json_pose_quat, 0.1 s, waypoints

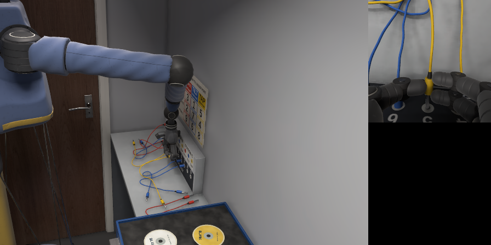R 740 -161 72, 3 -2 -100, 16 99 -1, 6, tips 0 -16 159, 15 13 159, -15 13 160. Base. Camera -64 -1661 1144, 45 77 -45, 88 -48 6
{"arm": {"position": [0.740, -0.161, 0.072], "rotation": [0.014, 0.082, 0.997, -0.007], "gripper": 0.006, "thumb": [0.000, -0.016, 0.159], "index": [0.015, 0.013, 0.159], "middle": [-0.015, 0.013, 0.160]}, "base": [0.000, 0.000, 0.000]}

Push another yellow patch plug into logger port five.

{"arm": {"position": [0.755, -0.163, 0.072], "rotation": [0.032, 0.081, 0.996, -0.006], "gripper": 0.000, "thumb": [0.000, -0.009, 0.155], "index": [0.015, 0.005, 0.155], "middle": [-0.015, 0.007, 0.157]}, "base": [0.000, 0.000, -0.001]}
